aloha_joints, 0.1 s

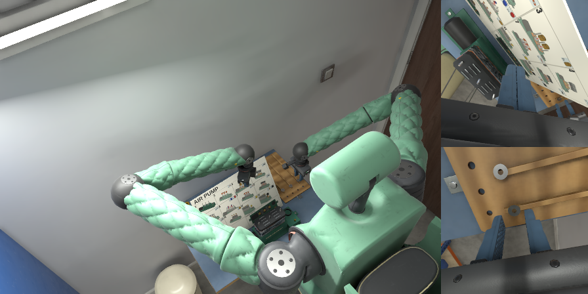R joints 75 57 -116 115 -117 60 -22, 582 -301 54, 0 0 -100, 100 0 0, 27. L joints 96 31 -114 123 -97 70 -45, 579 23 275, -2 1 -100, 68 -73 -2, 0. Torso joints 901. Base. Camera -205 496 1636, 58 -28 -76, -53 -84 -10
[1.672, 0.543, -1.984, 2.143, -1.686, 1.225, -0.793, 0.00, 1.316, 0.993, -2.030, 2.009, -2.043, 1.041, -0.389, 0.25, 0.901, 0.000, 0.000, 0.000]

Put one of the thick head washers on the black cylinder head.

[1.689, 0.578, -1.958, 2.063, -1.587, 1.231, -1.187, 0.04, 1.315, 0.994, -2.031, 2.009, -2.044, 1.041, -0.390, 0.25, 0.900, 0.000, 0.000, 0.000]
